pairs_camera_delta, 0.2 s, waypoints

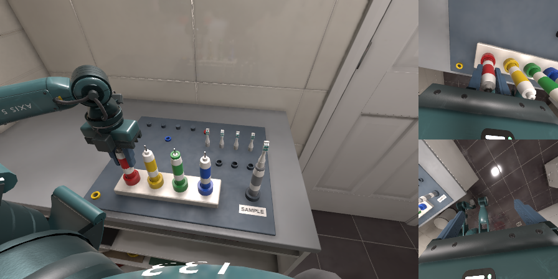R 413 35 177, 0 74 67, 88 32 -36, 110. L -217 55 496, 0 74 67, 99 10 -11, 26. Base. Head 29 42. Camera 485, 0 -74 -67

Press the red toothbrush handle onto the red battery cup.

R: position x=+0 y=-1 z=+0 | L: position x=+0 y=+1 z=+1 rotation rx=-0.2 ry=+0.0 rz=-0.3 grip=+13 | base forward=+0 left=+0 turn_left=+0.0 | head pan=-1.0 tilt=+0.0
